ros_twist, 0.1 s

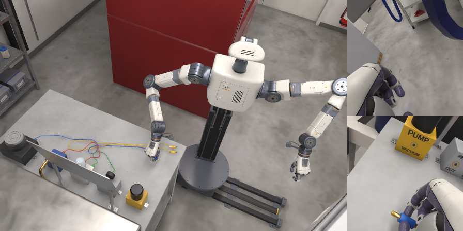R 437 -345 51, 3 22 -98, 95 -31 -4, 0, tips 18 35 105, 18 57 108, 7 45 63, -10 42 56, -22 42 51. L 417 434 232, 3 -9 -100, -96 -27 0, 14, tips 18 -27 107, 17 -68 108, 7 -44 75, -10 -40 66, -22 -39 60. Base. Camera 1370 -162 1681, -62 -8 -78, -24 97 9

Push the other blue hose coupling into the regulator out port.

right_twist: {linear: {x: 0.054, y: -0.107, z: 0.027}, angular: {x: 0.14, y: 0.05, z: -1.09}}
right_gripper: {position: 0.000}
right_thumb: {thumb_x: 0.000, thumb_y: 0.000, thumb_z: 0.000}
right_index: {index_x: 0.000, index_y: 0.000, index_z: 0.000}
right_middle: {middle_x: 0.000, middle_y: 0.000, middle_z: 0.000}
right_ring: {ring_x: 0.000, ring_y: 0.000, ring_z: 0.000}
right_little: {little_x: 0.000, little_y: 0.000, little_z: 0.000}
left_twist: {linear: {x: 0.000, y: 0.000, z: 0.000}, angular: {x: 0.00, y: 0.00, z: 0.00}}
left_gripper: {position: 0.014}
left_thumb: {thumb_x: 0.000, thumb_y: 0.000, thumb_z: 0.000}
left_index: {index_x: 0.000, index_y: 0.000, index_z: 0.000}
left_middle: {middle_x: 0.000, middle_y: 0.000, middle_z: 0.000}
left_ring: {ring_x: 0.000, ring_y: 0.000, ring_z: 0.000}
left_little: {little_x: 0.000, little_y: 0.000, little_z: 0.000}
cmd_vel: {linear: {x: 0.000, y: 0.000}, angular: {z: 0.00}}
